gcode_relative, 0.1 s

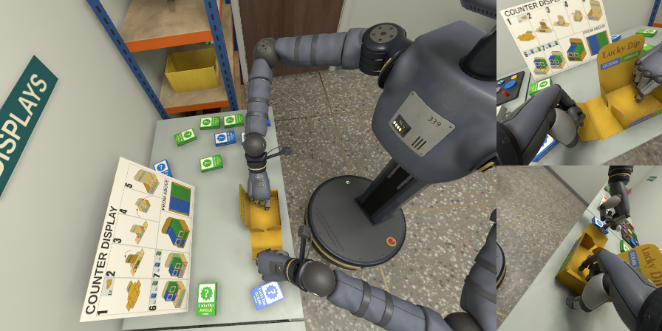R 488 -110 16, 1 1 -100, 33 94 1, 39, tips 15 10 125, 15 83 125, 6 44 74, -10 40 66, -22 39 59. L 556 71 55, -12 -38 -92, -93 36 -3, 0, tips 21 -44 80, 17 -47 124, 6 -43 74, -10 -40 67, -22 -39 60. Base. Camera 590 194 829, -11 -49 -87, -91 39 -11

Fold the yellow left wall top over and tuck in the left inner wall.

T1 G91 G1 X0.0 Y0.0 Z0.0 A0.0 B0.0 C0.0 S40.6
T2 G91 G1 X4.1 Y7.1 Z-5.3 A-1.9 B0.9 C-0.9 S0.0
